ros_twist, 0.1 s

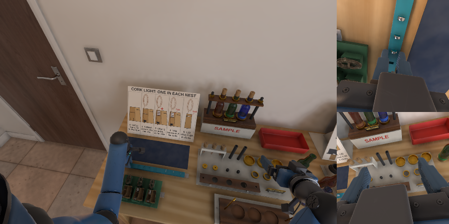R 453 -328 303, 82 0 -57, 0 -100 0, 94. L 469 297 32, -1 -1 -100, 100 0 -1, 19. Base. Camera 110 15 866, 67 12 -73, 18 -98 0

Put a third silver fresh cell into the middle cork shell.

right_twist: {linear: {x: 0.000, y: 0.000, z: 0.000}, angular: {x: 0.00, y: 0.00, z: 0.00}}
right_gripper: {position: 0.094}
left_twist: {linear: {x: 0.002, y: -0.001, z: -0.009}, angular: {x: 0.01, y: -0.04, z: 0.03}}
left_gripper: {position: 0.019}
cmd_vel: {linear: {x: 0.000, y: 0.000}, angular: {z: 0.00}}
